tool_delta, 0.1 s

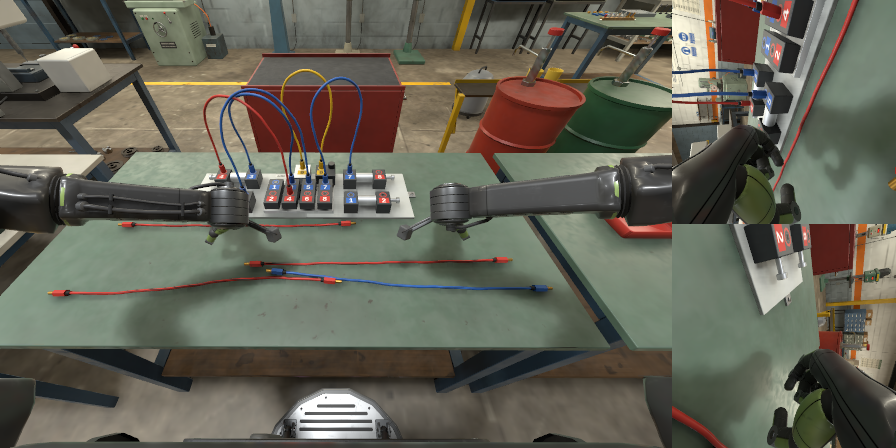R 312 475 402, 65 76 -7, -3 11 99, 12, tips 17 28 106, 17 66 108, 6 43 74, -10 40 66, -21 39 60. L -302 474 388, -65 76 -9, 2 -10 -99, 13, tips 17 -27 106, 17 -67 108, 6 -43 74, -10 -40 66, -21 -39 60. Base. Head 0 49. Camera 527, 0 75 66, 100 0 0

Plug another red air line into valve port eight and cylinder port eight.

R502501498500500500499t500499500i500500500m500500499r500500500l500500500 L499499503500500500499t499500500i499499500m500500500r500500500l500500500 B495492500
